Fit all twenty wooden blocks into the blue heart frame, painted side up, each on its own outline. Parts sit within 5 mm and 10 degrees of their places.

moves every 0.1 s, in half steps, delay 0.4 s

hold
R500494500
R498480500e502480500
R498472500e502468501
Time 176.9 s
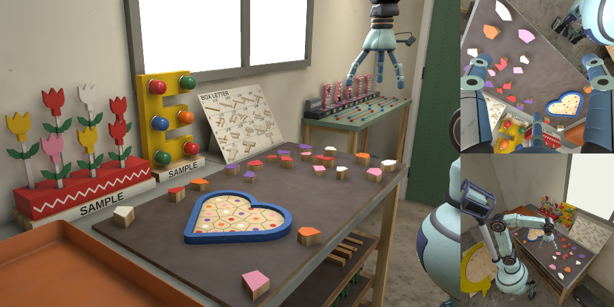C518 R607534522500600501452501412142t500418647i571541647m429541647e630456439

R497478503e502468501
R498498500e500486502
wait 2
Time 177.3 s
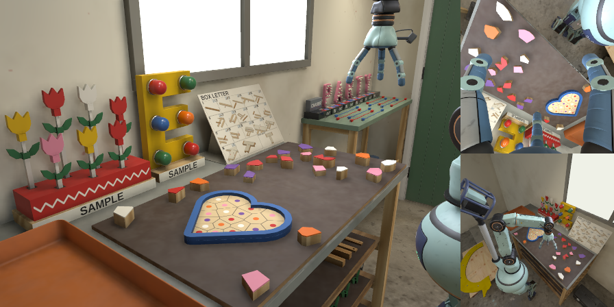C518 R608530522500600501452501412142t500418647i571541647m429541647e630455439

R502498500
hold
B500499499
B500495494
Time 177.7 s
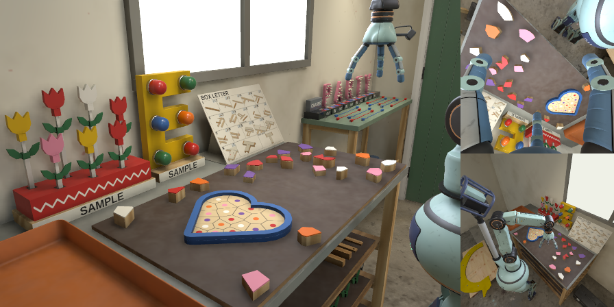C518 R607529522500600501452501412142t500418647i571541647m429541647e630451439

B499488486
B498480477
B497474469
B496470465
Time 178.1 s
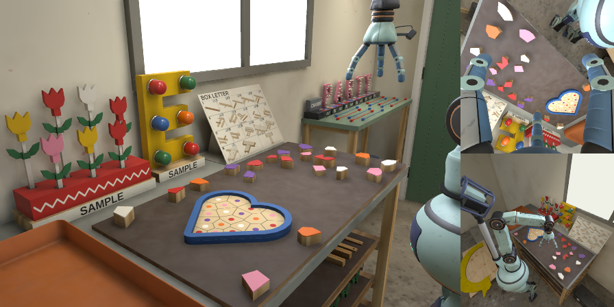C518 R608529522500600501452501412142t500418647i571541647m429541647e630451439

B496469465
B496471467
B497476471
B498483479
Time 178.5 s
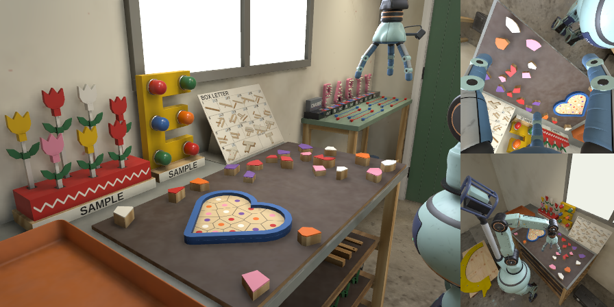C518 R619529531500600501445501416142t500418647i571541647m429541647e635451446

B499491489
hold
hold
R485504497500502500500t500505500i495497500m505497500 B500500500
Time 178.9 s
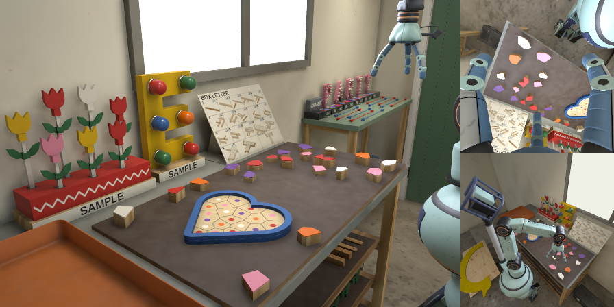C518 R636529542500600501438500422142t500418647i571541647m429541647e643451456

R471508499500504500500t500512500i490494500m510494500
R448516498500508500500t500511500i490494500m510494500
R425524495500512500500t500509499i491495499m509495499
R408530493500514500500t500506500i491495500m509495500
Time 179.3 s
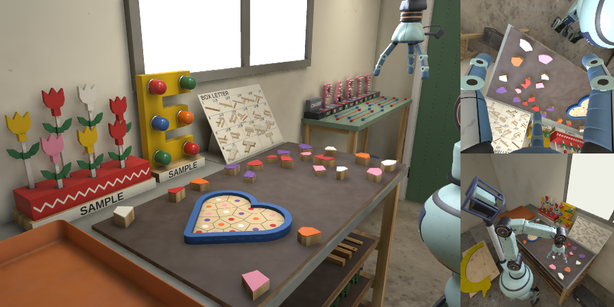C518 R637529543500600501437501423142t500418647i571541647m429541647e644451457

R402536492500512500500t500505500i490495500m510495500
R402540492500512502500t500506500i490494500m510494500
R404540492500512502500t500507500i490494500m510494500
R404540492500512502500t500508500i490494500m510494500
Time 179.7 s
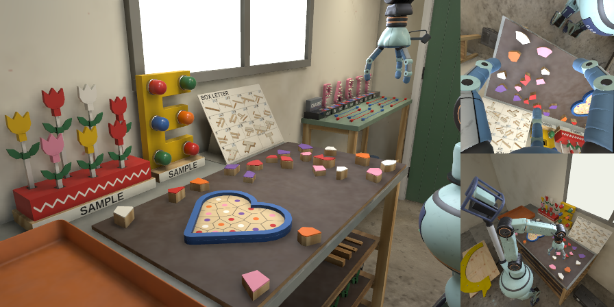C518 R624533542501600501432501427118t500432647i558533647m442533647e645451459

R402544494499514502500t500508500i490494500m510494500
R402546494499514502500t500508500i490494500m510494500
R404548494500512502500t500509500i490494500m510494500
R406548493500512502500t500509500i490494500m510494500
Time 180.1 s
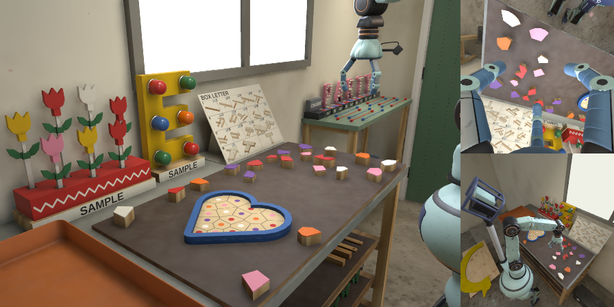C518 R603542540501600501425501434094t500440647i546526647m454526647e642452466

R404552494500514502500t500511500i495497500m505497500
R406552495500514502500t500512500i496498500m504498500
R406554495500512502500t500512500
R408556495500512502500t500505498i490495497m510495497
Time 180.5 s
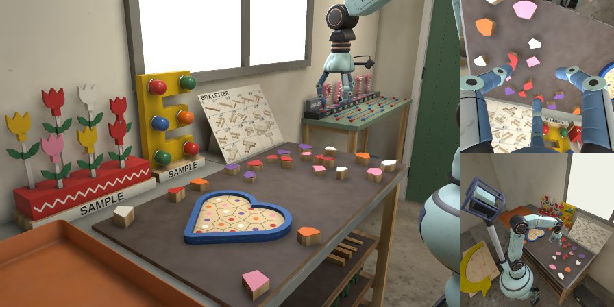C518 R582552539501600501419501441069t500451647i534519647m466519647e633455475

R410558494500512502500t500504500i499499500m501499500
R410560494500512502500
R413560496500512502500
R415562495500514502500i502501500m498501500
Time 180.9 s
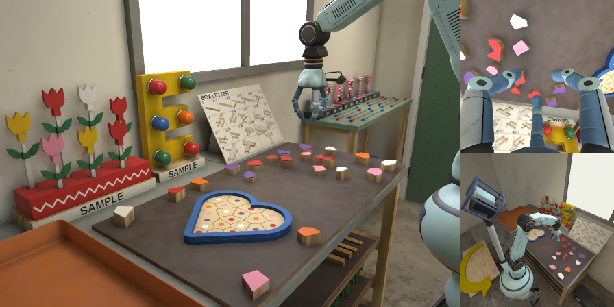C518 R561563537501600501414501449051t500465647i528516647m472516647e620461484

R417566495500514502500
R419570496500512502500
R421572496500512502500
R429572496500512502500
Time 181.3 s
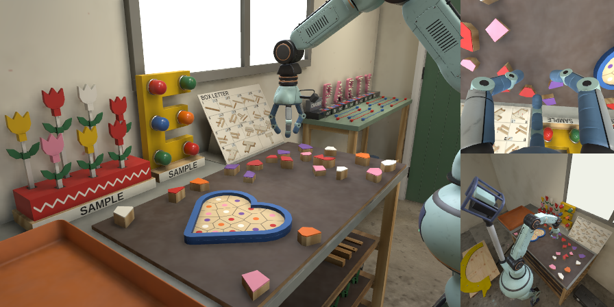C518 R542576536501600501409501458048t500468647i527516647m473516647e605471490

R437572496500512502500
R451564499500512502500
R465554500500510500500
R479536499500508502500
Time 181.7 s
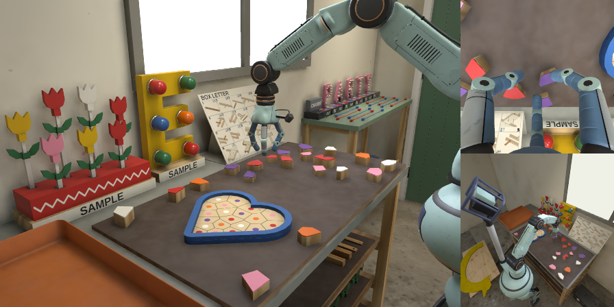C518 R524591534500600501406501467049t500468647i528516646m472516646e591485494

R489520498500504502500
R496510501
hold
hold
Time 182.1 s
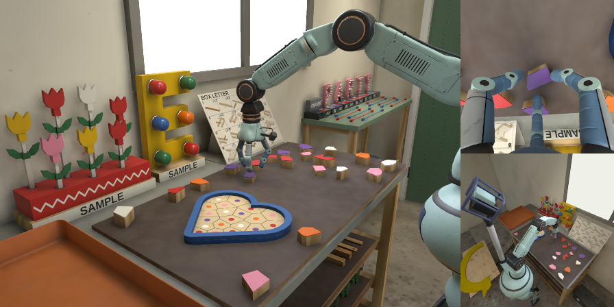C518 R514604534501600500403501474049t500468647i528516646m472516646e581498497

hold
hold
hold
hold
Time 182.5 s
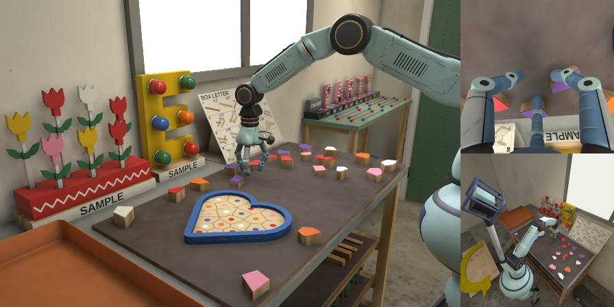C518 R513606534500600500403500476049t500468647i528516646m472516646e580501497

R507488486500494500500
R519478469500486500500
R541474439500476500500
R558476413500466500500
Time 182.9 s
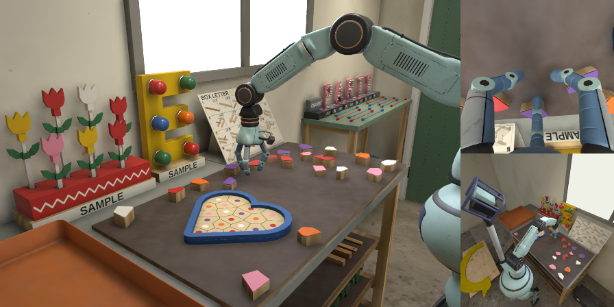C518 R513606534500600500403500476049t500468647i528516646m472516646e580501497

R568480396500462500500
R573486389500462498500
R575490388500462498500
R571494391500462498500
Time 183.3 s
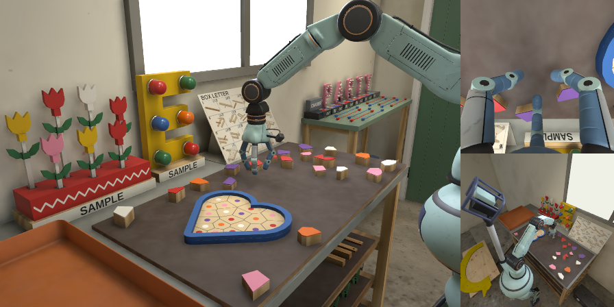C518 R520602524500600501407500463049t500468647i528516646m472516646e583492493

R573496389498460499500
R573498389498462499500
R573500389500462498500
R573502389500462498500
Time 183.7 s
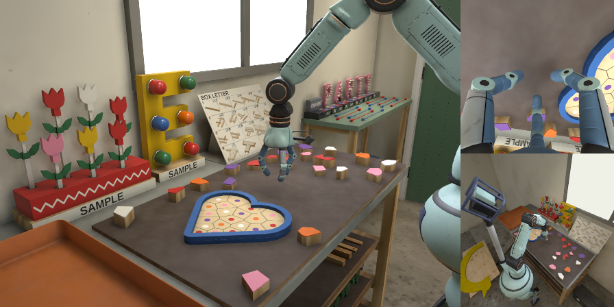C518 R535599501499600502422500438049t500468647i528516646m472516646e592476481

R573504389498462499500
R573504391498460499500
R573508391500460498500
R569510391500462498500
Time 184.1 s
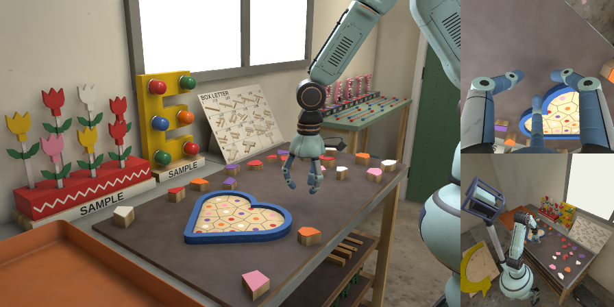C518 R551599476499600502443501418049t500468647i528516646m472516646e601467470

R560512404498466499500
R552514422498470499500
R535514447498478499500
R519512469498486499500
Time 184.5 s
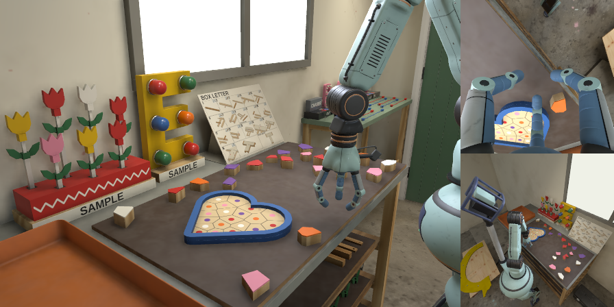C518 R567600452499600502469501405049t500468647i528516646m472516646e607462460

R507508486
hold
hold
R500500500
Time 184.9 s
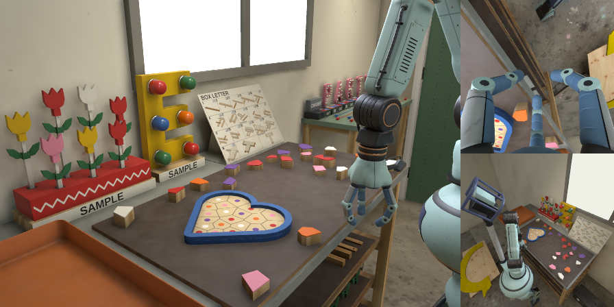C518 R577603438499600501489501401049t500468647i528516646m472516646e609461452

hold
B500496500
B500488500
B500480500
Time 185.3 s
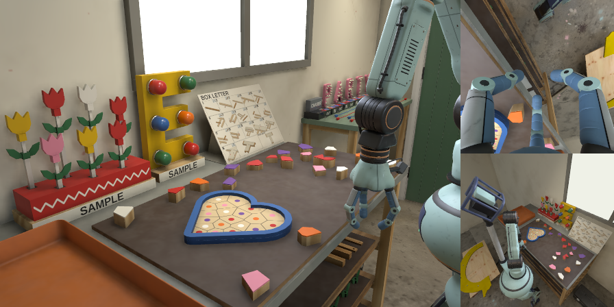C518 R577604437500600500490500400049t500468647i528516646m472516646e608461451

B499475500
B499471500
B500468500
B500469500
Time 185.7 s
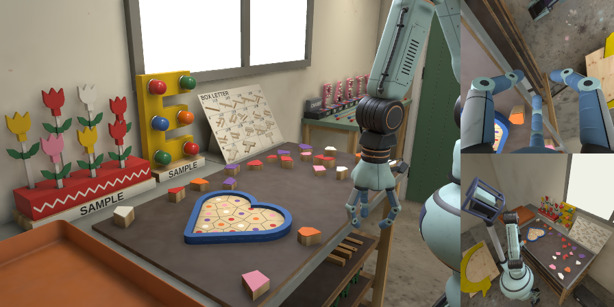C518 R579604439500600501490501400049t500468647i528516646m472516646e610461452

B500472500
B499477500
B499483500
B500491500
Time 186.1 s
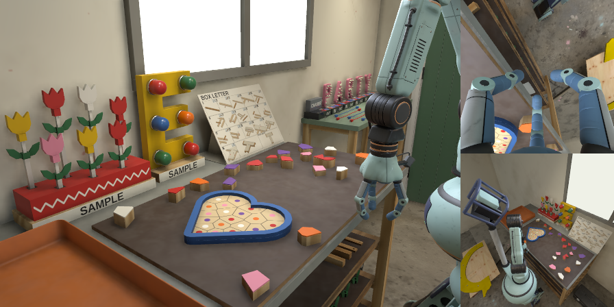C518 R588604449500600500490500400049t500468647i528516646m472516646e618461462

hold
hold
hold
hold
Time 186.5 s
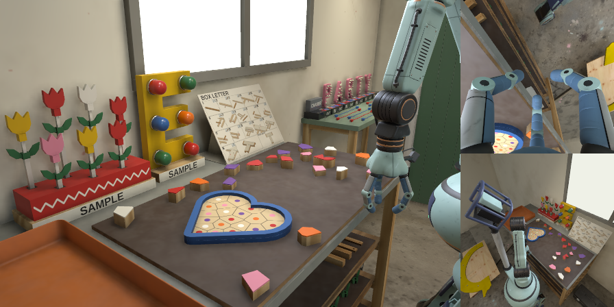C518 R594603456500600500490500400049t500468647i528516646m472516646e624461470

hold
R500500500
hold
hold
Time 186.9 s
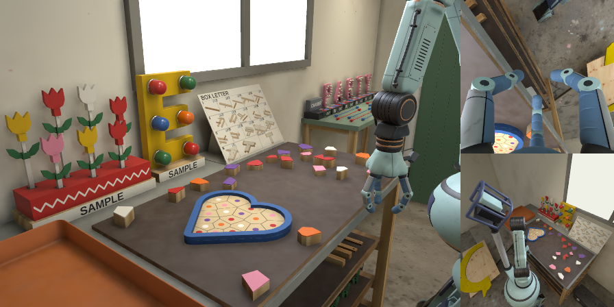C518 R593604456500600500490500400049t500468647i528516646m472516646e625461470

hold
R490490511500496500500
R475480526500490500500
R451476553500484500500
R427480576500480500500
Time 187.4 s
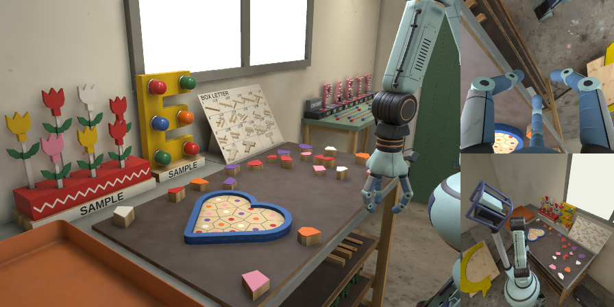C518 R593604456500600500490500400049t500468647i528516646m472516646e625461470

R414484590500478500500
R411488595500476500500
R411492595500476500500
R410496597502474501500
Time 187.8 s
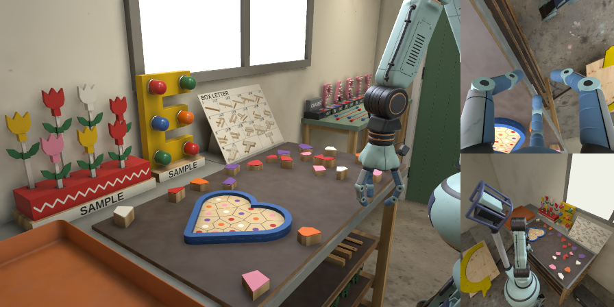C518 R588600462500600500497500400049t500468647i528516646m472516646e626460474

R409498595502476501500
R408498598502476501500
R410500597500476502500
R410502597500476502500
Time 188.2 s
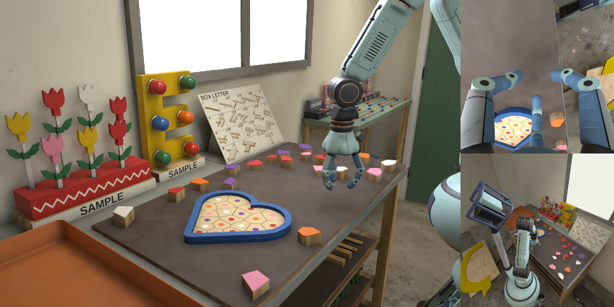C518 R569597482500600499515499401049t500468647i528516646m472516646e620464483

R407504596502476501500
R407506596502474501500
R409510595500476502500
R413512592500476502500
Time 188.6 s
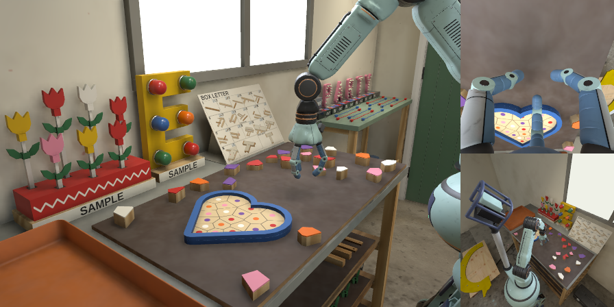C518 R550596503500600500533500405049t500468647i528516646m472516646e610473492

R423514582502478501500
R435516566502480501500
R455514545500486502500
R473512527500492502500
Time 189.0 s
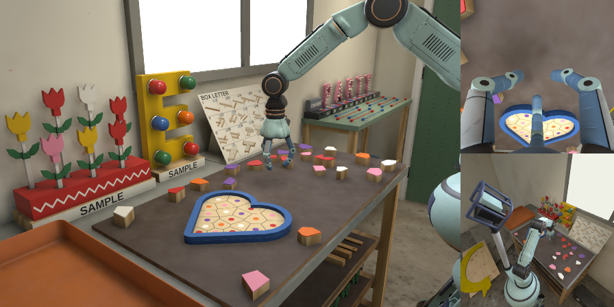C518 R530597524500600500549500413049t500468647i528516646m472516646e599487501

R488506511
hold
hold
hold
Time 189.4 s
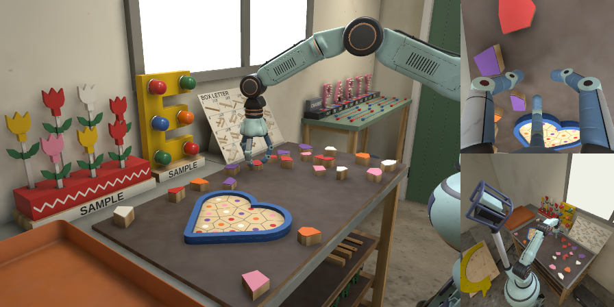C518 R516600539500600500562500421049t500468647i528516646m472516646e590504509

B500502500
B500507500
B500515500
B501522500
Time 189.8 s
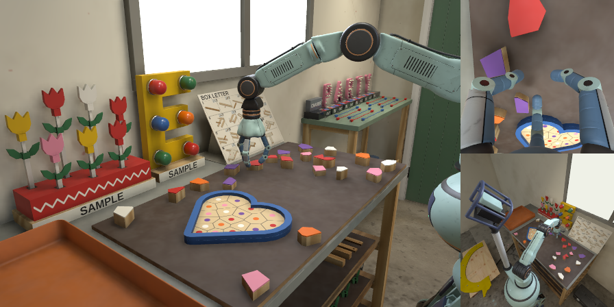C518 R515601540500600500563500422049t500468647i528516646m472516646e590506509

B501528500
B501531500
B500532500
B500531500
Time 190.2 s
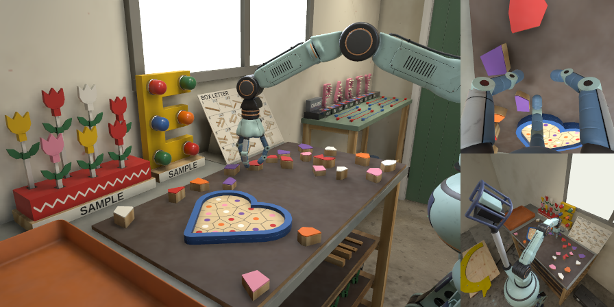C518 R513601538499600500563500422049t500468647i528516646m472516646e588506507

B500529500
B501524500
B501518500
B500510500
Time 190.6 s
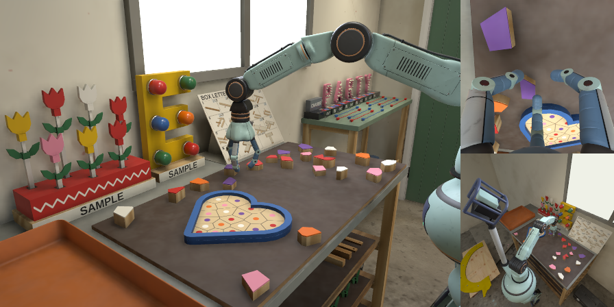C518 R504601528500600500563500422049t500468647i528516646m472516646e579506497

hold
hold
hold
hold
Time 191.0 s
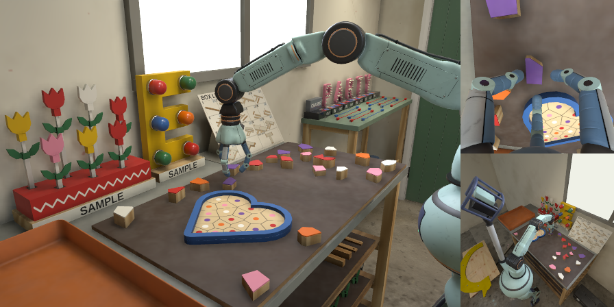C518 R497601519500600500563501422049t500468647i528516646m472516646e572506489

hold
hold
hold
R496506501
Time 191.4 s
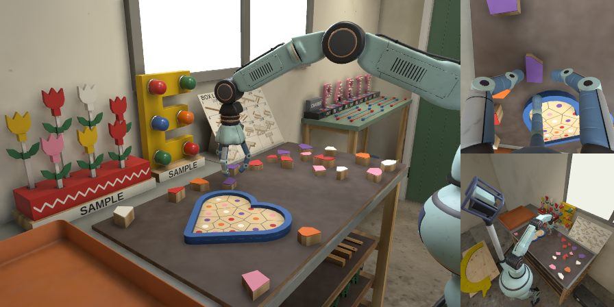C518 R497601519499600500562500422049t500468647i528516646m472516646e572506489

R494514499
R494524499
R496530499
R498532500
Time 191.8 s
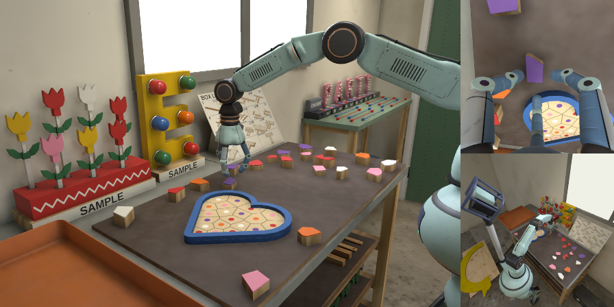C518 R497601519499600500563501422049t500468647i528516646m472516646e572506489

R498530500
R498524500
R500516500
R502508500
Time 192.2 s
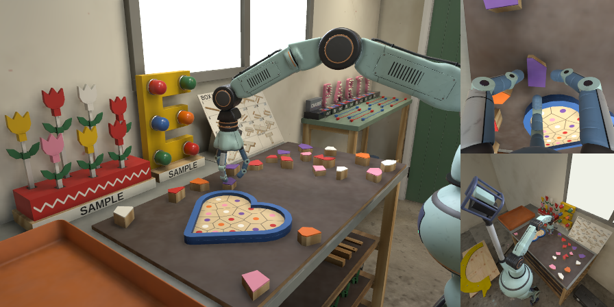C518 R496607519500600500563500422049t500468647i528516646m472516646e570509489

hold
R500500500
Rt500506500i496498500m504498500
hold
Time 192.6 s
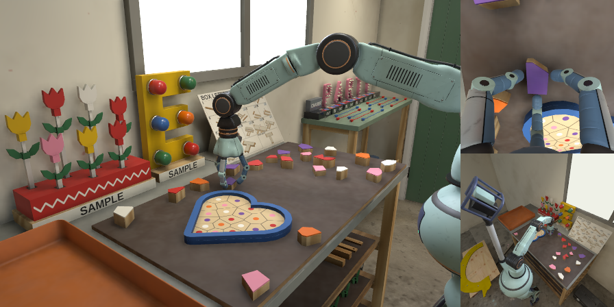C518 R496611519500600500563500422049t500468647i528516646m472516646e569512489

Rt500506500i496498500m504498500
Rt500506500i496498500m504498500
Rt500501500i499499500m504498500
Rt500502500m501500500
Rt500505498i495496498m504497498
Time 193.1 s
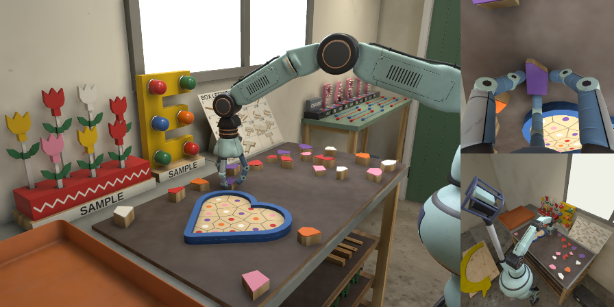C518 R496611519500600500563500422042t500472647i526515646m474515646e569512489

Rt500507497i492495497m506496497
hold
Rt500507498i492495497m506496498
hold
hold
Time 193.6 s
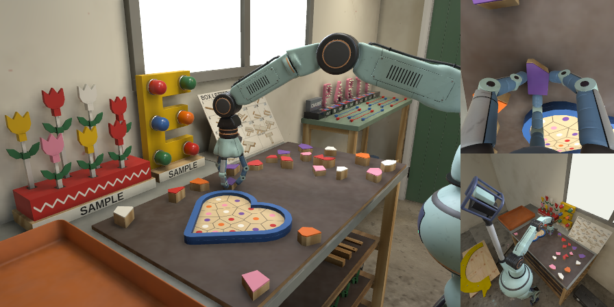C518 R496611519499600500563500422038t500475647i524514647m477514647e569512489

R500480500500510500500
R499460494500522500500
R492440467500536500500
R485432434500550500500
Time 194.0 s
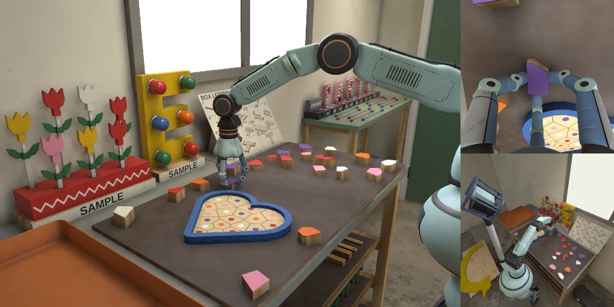C518 R496611519500600500563500422036t500476647i524514646m478513646e569512489

R478446405500556500500
R473468385500558498500
R469486376500558498500
R469496376500558500500
